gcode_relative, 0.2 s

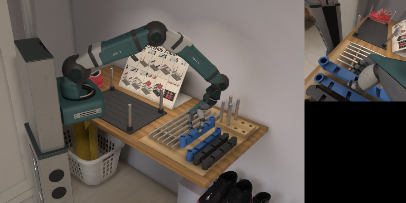R 508 -228 89, -25 -46 -85, -31 87 -38, 20, tips 15 30 124, 24 64 125, 7 66 125. Base. Camera -290 -1240 929, 43 76 -48, 88 -48 2

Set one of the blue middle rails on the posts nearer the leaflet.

G91 G1 X0.2 Y0.0 Z41.9 A0.0 B-0.1 C-0.4 S5.8
